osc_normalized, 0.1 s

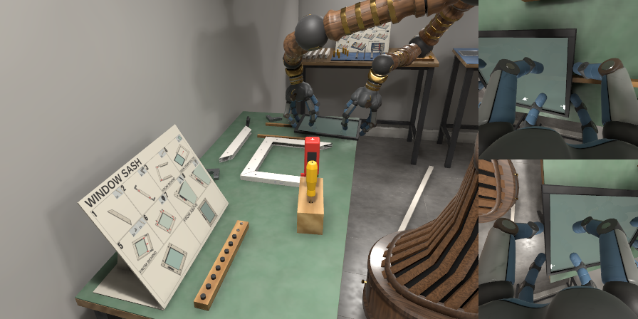R 445 -81 24, 29 7 -95, 82 -53 22, 84, tips 0 -52 179, 52 0 179, 0 52 179, -53 -1 179. L 661 -34 34, -21 -3 -98, 55 82 -14, 84, tips 0 52 179, 52 0 179, 0 -51 179, -53 0 179. Base. Camera 84 1424 653, 48 -74 -46, -85 -52 -6

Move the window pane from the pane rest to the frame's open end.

[0.013, 0.004, 0.000, 0.000, 0.000, 0.000, 0.15, 0.000, 0.000, 0.000, 0.000, 0.000, 0.000, 0.000, 0.000, 0.000, 0.000, 0.000, 0.000, -0.007, -0.001, -0.004, 0.000, 0.000, 0.000, 0.15, 0.000, 0.000, 0.000, 0.000, 0.000, 0.000, 0.000, 0.000, 0.000, 0.000, 0.000, 0.000, 0.000, 0.000, 0.000]
